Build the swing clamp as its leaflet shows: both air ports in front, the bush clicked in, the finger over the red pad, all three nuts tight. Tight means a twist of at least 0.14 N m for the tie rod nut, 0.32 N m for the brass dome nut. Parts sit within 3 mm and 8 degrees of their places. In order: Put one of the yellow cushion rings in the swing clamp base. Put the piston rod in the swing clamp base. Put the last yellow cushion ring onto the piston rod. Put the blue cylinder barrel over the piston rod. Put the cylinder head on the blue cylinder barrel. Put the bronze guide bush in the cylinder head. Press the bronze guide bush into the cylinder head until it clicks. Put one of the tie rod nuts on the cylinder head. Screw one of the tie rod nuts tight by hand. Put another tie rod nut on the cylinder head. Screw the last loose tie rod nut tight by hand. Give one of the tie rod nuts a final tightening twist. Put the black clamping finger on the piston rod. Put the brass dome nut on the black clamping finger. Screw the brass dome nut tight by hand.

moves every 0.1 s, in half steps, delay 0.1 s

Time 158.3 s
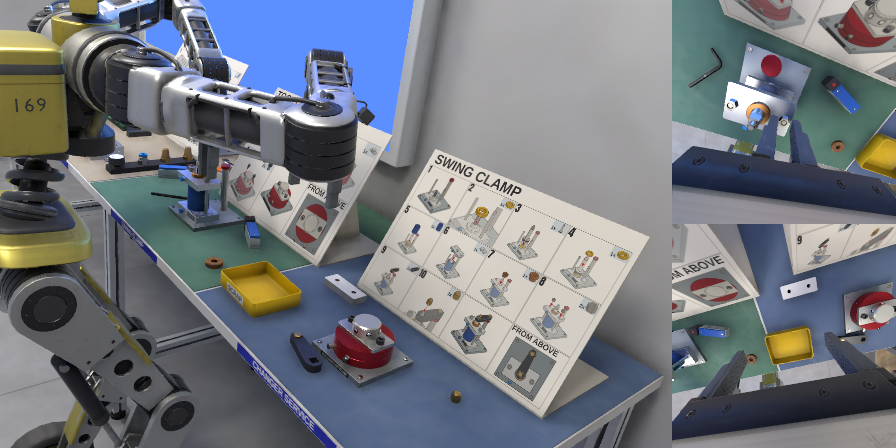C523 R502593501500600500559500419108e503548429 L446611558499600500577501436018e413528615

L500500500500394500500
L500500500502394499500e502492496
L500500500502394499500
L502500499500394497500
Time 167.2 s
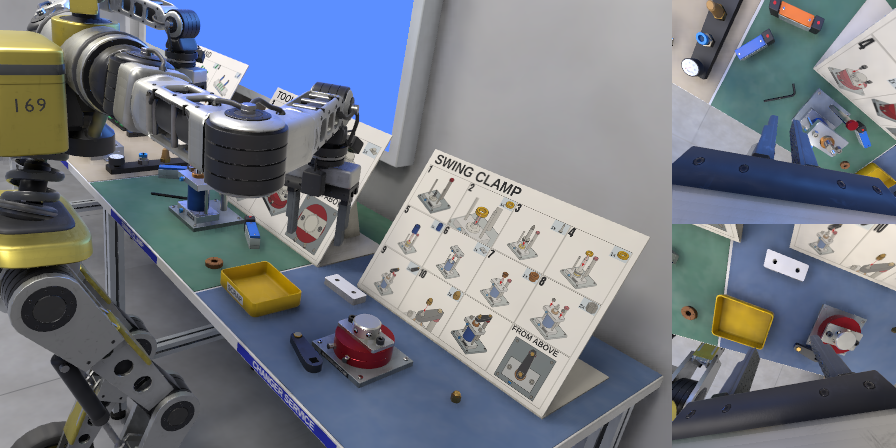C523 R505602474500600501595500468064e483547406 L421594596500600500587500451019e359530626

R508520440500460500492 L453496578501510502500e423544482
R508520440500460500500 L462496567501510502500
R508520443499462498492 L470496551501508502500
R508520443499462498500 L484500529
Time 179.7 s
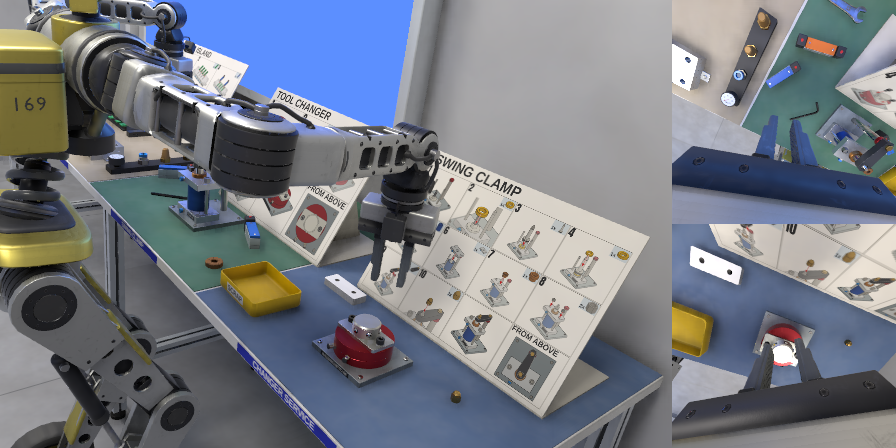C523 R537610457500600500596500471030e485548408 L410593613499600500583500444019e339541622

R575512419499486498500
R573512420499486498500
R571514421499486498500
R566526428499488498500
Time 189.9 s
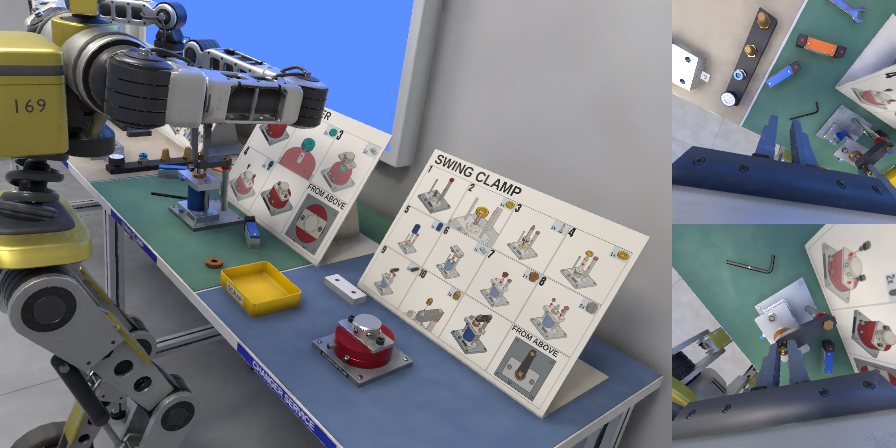C523 R440604565500600500596499527012e492556515 L410593613499600500583501444019e339541622

R500502500501606502500
R500502500500608500500
R500502500500608500500e500508497
R500502500500606500500
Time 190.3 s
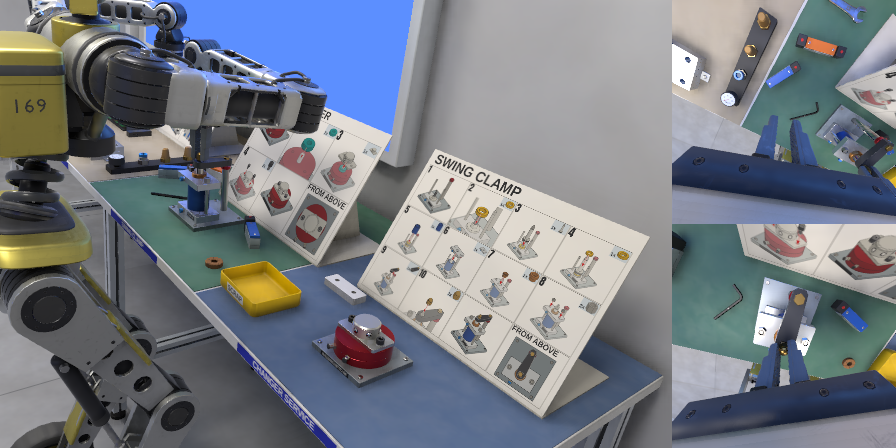C523 R440604565500600500587500451012e492558516 L410593613499600500583501444019e339541622

R500502500501606502500
R500502500500606500500
R500502500500606500500e497506502
R500502500500606500500
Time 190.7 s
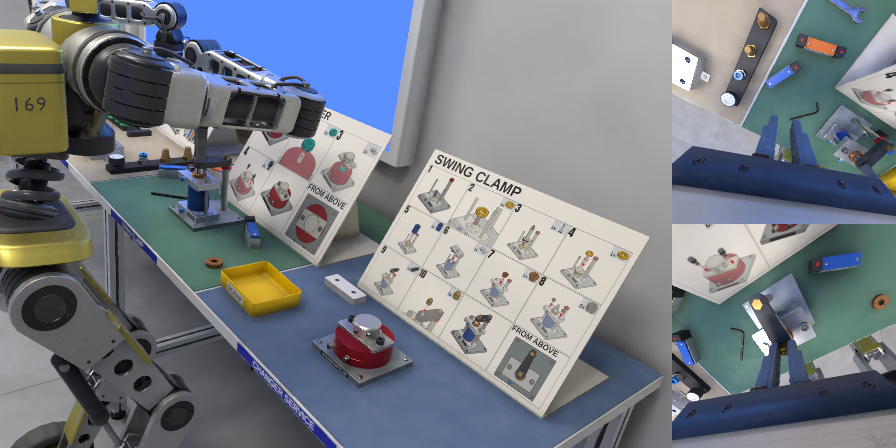C523 R440604565500600500527500404012e491560515 L411593613499600500583501444019e339541622

R500502500500600500500
R500502500500564500500
hold
hold
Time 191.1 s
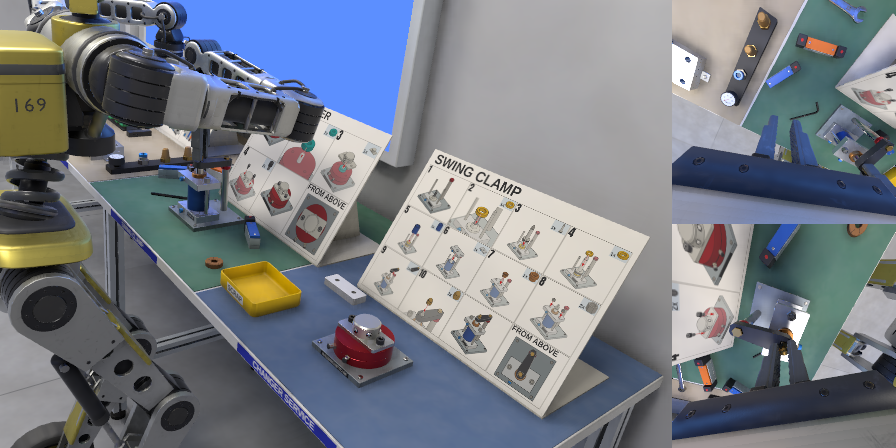C523 R440604565500600500462500407012e491562516 L410593613499600500583501444019e339541622

R500500500500500500500
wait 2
R500502500500500500510
R500502500500500500509
hold
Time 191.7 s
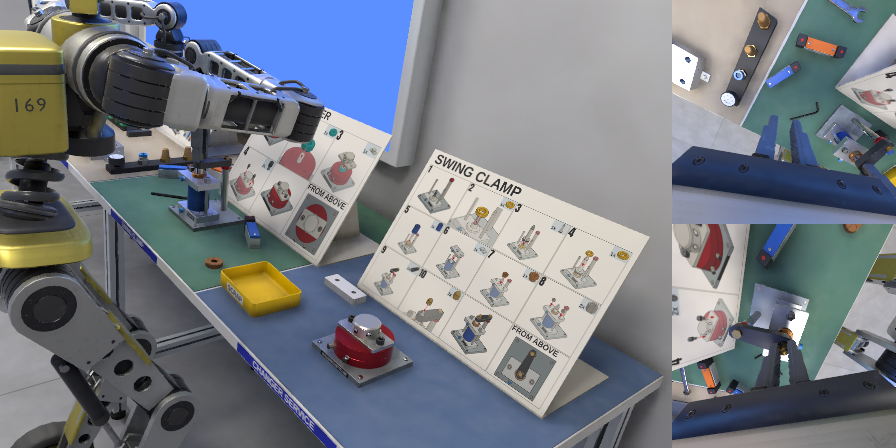C523 R440604565500600500461500408017e491562515 L410593613499600500583501444019e339541622

hold
R500498500500492500500
R500498500500454500500
R500500500500414500500
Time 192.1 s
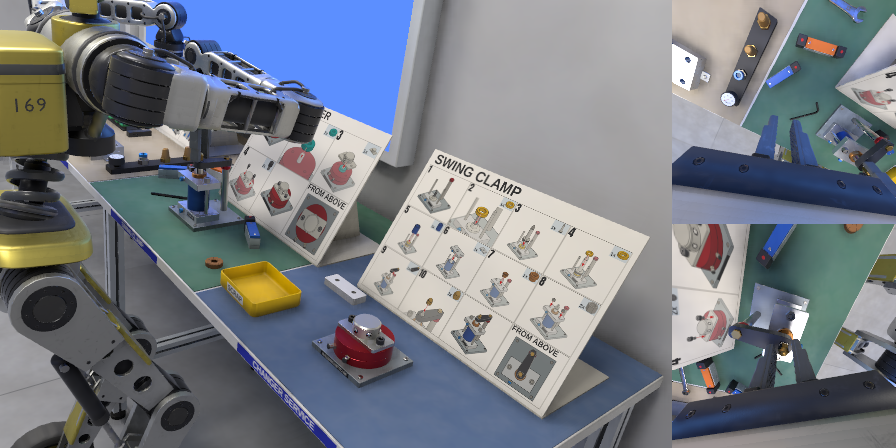C523 R440605565500600500462500407022e491562515 L410593613499600500583501444019e339541622

R500500500500396500500
R500500500500392500500
R500500500500390500500
R500500500500390500500e504484499
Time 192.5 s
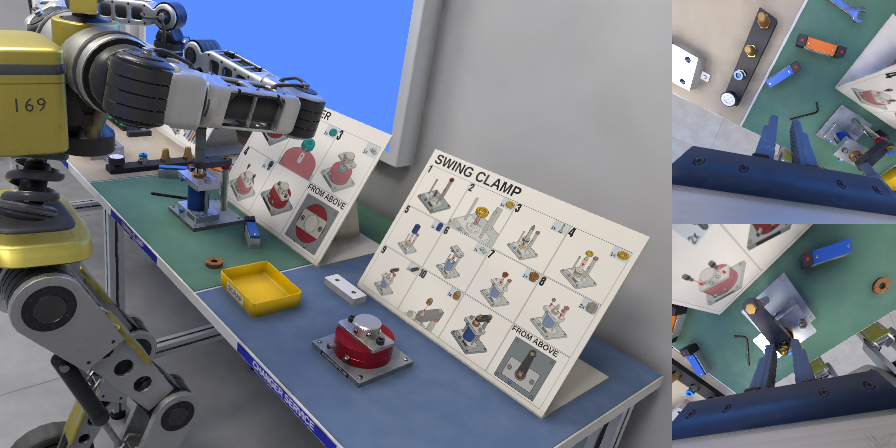C523 R440604565500600500531500405021e492560515 L410593613499600500583501444019e339541622

R500500500500392500500
R500500500500392500500
R500500500500390500500
R500500500500390500500
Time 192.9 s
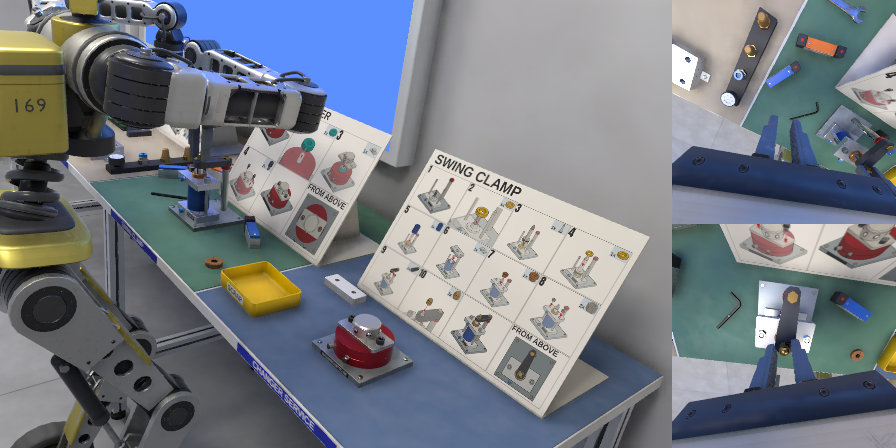C523 R440605565500600500590500457021e492558515 L410593613499600500583501444019e339541622

R500500500500392500500
R500500500500392500500
R500500500500390500500e501484502
R500500500500390500500
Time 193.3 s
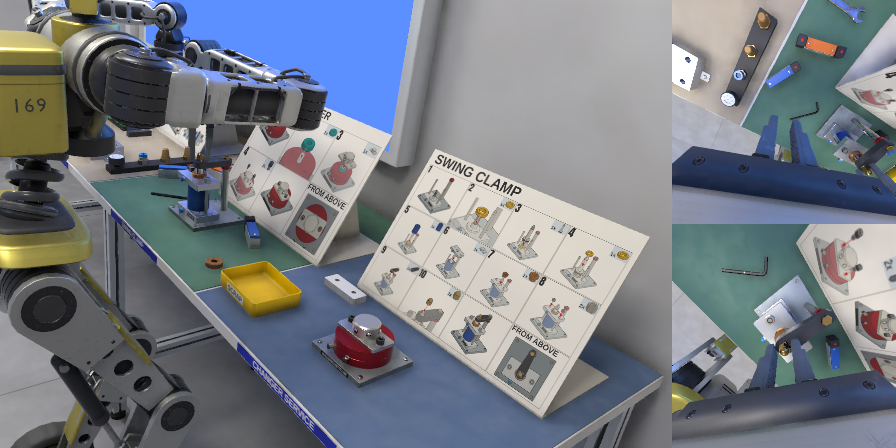C523 R440604565500600500594500535021e492557515 L410593613499600500583501444019e339541622

R502498499502392499500
R500498500502392499500
R500500500500390500500
R500500500499390498500
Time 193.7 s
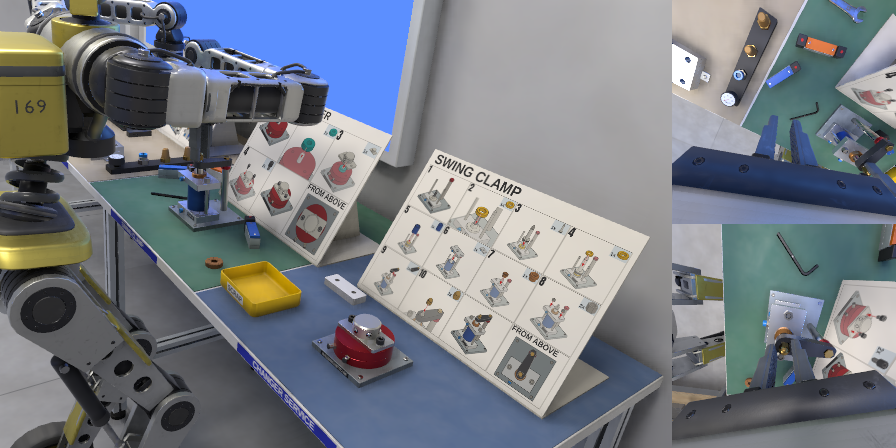C523 R440604565500600501540499592021e493554515 L411593613499600500583501444019e339542622

R500500500500392500500
R500500500500392500500
R500500500500392500500e502490499
R500500500500390500500
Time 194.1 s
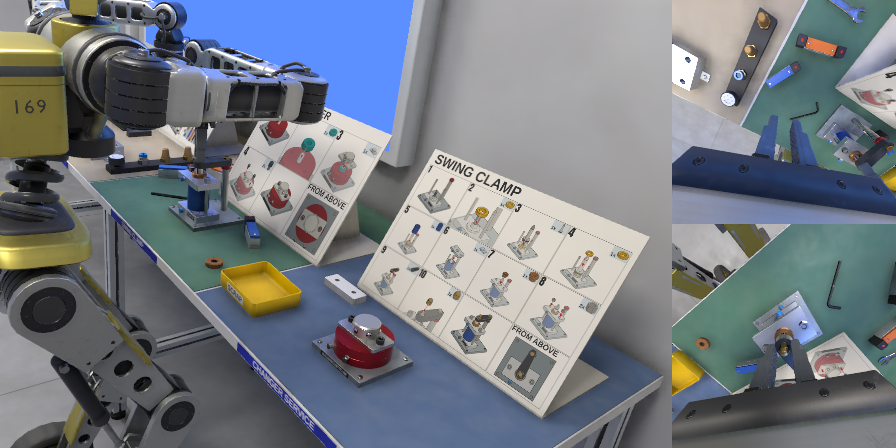C523 R440604565500600500461500592021e493554515 L410593613499600500583501444019e339542622

R500500500500390500500
R500500500500390500500
R500500500500392500500
R500500500500398500500
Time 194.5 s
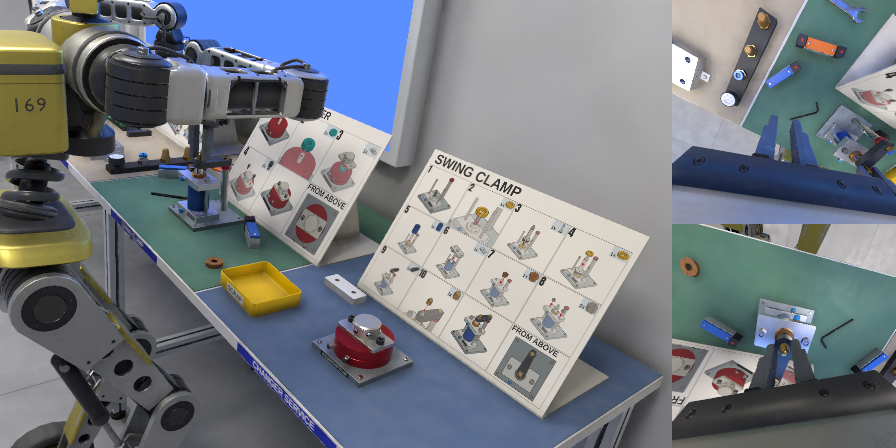C523 R440604565500600500407500536021e493552516 L411593613499600500583501444019e339541622

R500500500500436500500
R500500500500476500500
hold
hold
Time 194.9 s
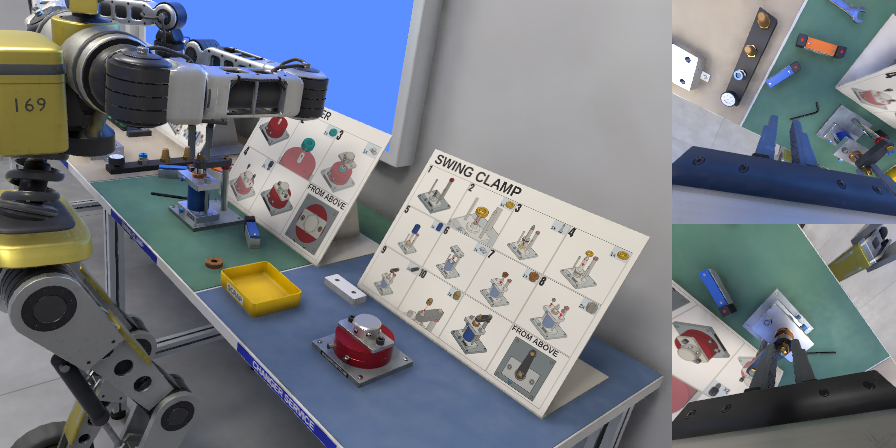C523 R440604565500600500401500488021e493552516 L410593613499600500583501444019e339541622

R500500500500502500479
hold
hold
hold
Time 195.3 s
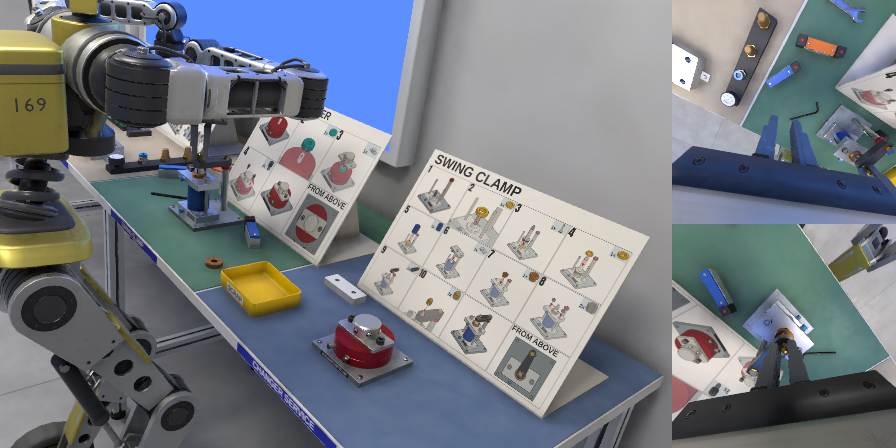C523 R440604565500600500401500488012e493552516 L410593613499600500583501444019e339541622

hold
hold
R500500500500544500500
R500500500500588500500e502496499
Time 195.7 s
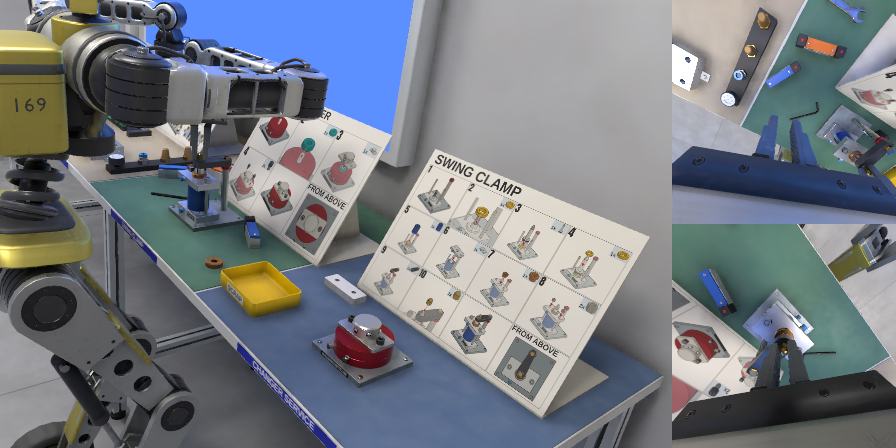C523 R440604565500600500400500491012e493552516 L410593613499600500583501444019e339541622

R500500500500608500500
R500500500500608500500
R500500500500608500500
R500500500500610500500
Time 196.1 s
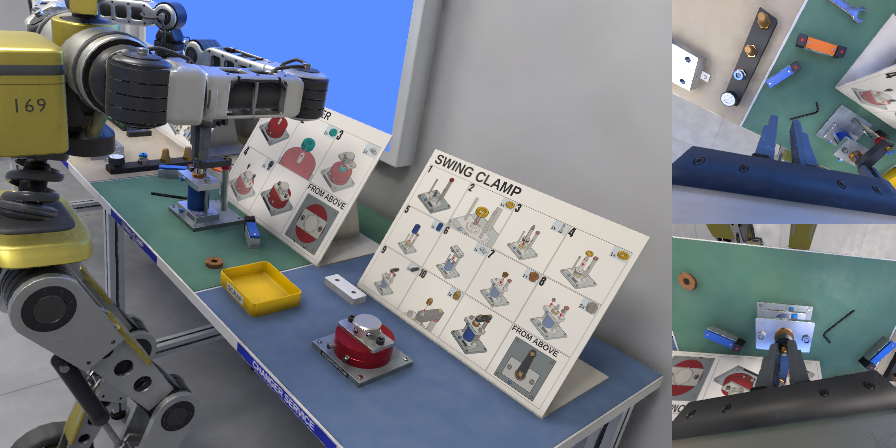C523 R440604565500600500423500564012e493552515 L410593613499600500583501444019e339541622

R500500500500610500500
R500500500500608500500
R500500500500608500500
R500500500500610500500e500500500
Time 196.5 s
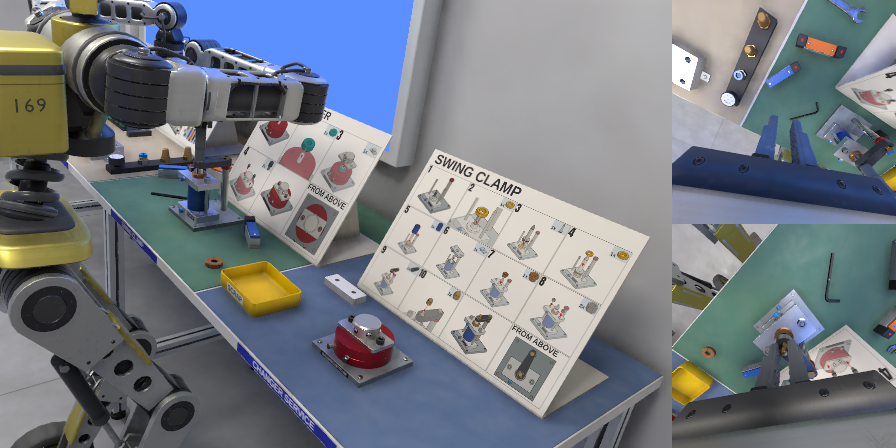C523 R440604565500600500493500600012e493554515 L410593613499600500583500444019e339541622

R500500500500610500500
R500500500500608500500
R500500500500608500500
R500500500498610501500
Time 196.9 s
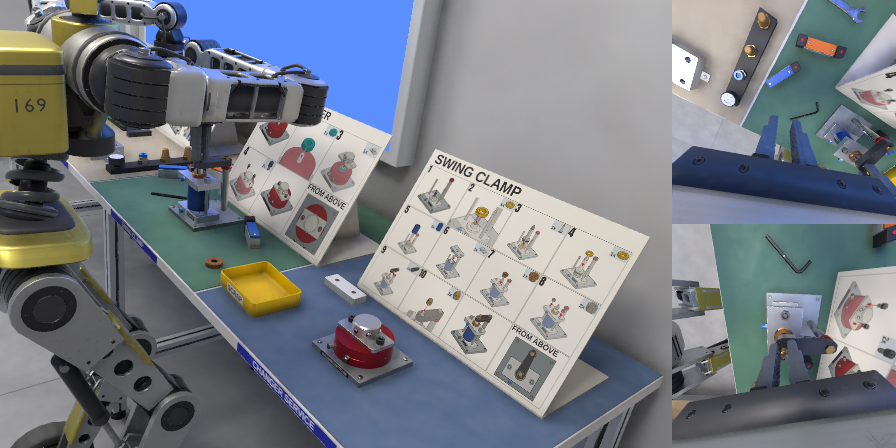C523 R440604565500600501567500574012e493555515 L410593613499600500583501444019e339541622

R500500500498610501500
R499500498500608500500e498502501
R499500498500608500500
R500500500500610500500
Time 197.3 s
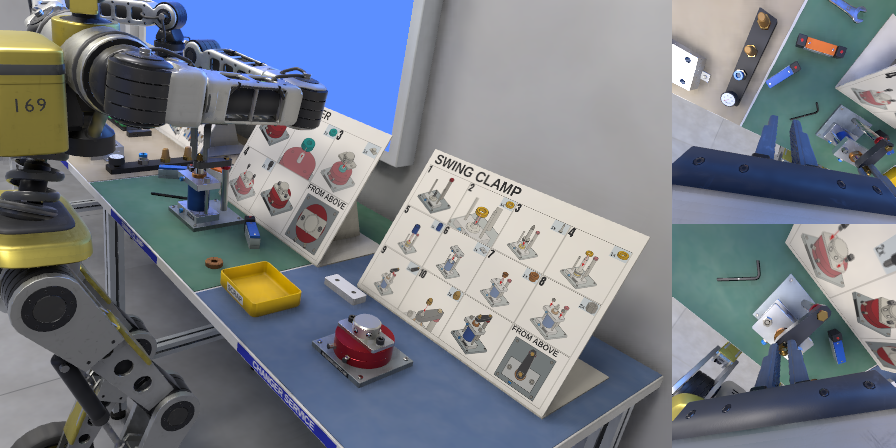C523 R440604565500600501600499503012e492556516 L411593613499600500583501444019e339541622

R500500500498610501500
R500500500500608503500
R499500498501608502500
R499500498500610500500e498502501
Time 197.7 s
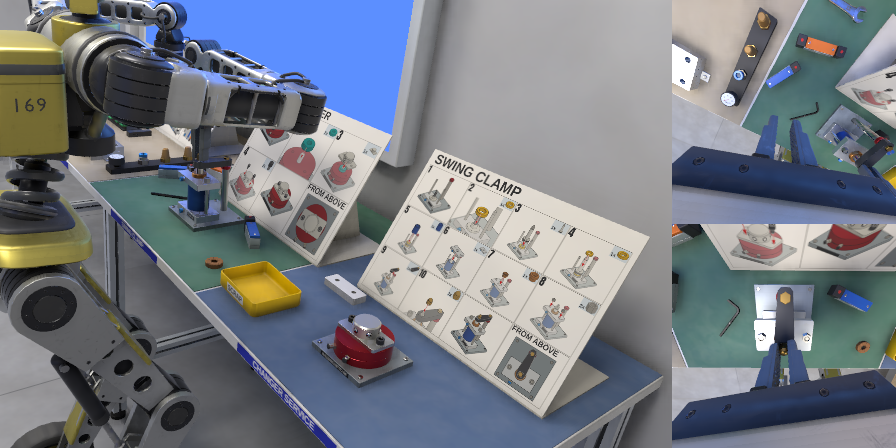C523 R440604565500600500571500430012e492558515 L411593613499600500583501444019e339541622

R500500500500610500500
R500500500501608502500
R500500500501608502500
R500500500500602500500
